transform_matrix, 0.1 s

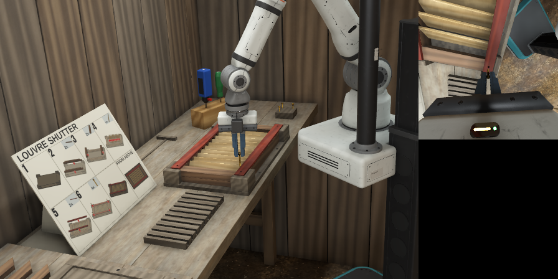R 177 404 123, 0 0 -100, -63 -78 0, 8. Base. Camera -1087 1289 769, 79 -49 -36, -55 -83 -7
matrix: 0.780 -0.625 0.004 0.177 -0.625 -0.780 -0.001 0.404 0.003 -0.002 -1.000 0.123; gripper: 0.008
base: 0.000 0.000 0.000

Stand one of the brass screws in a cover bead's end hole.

matrix: 0.780 -0.626 0.004 0.177 -0.626 -0.780 -0.001 0.402 0.003 -0.002 -1.000 0.116; gripper: 0.000
base: 0.000 0.000 -0.001
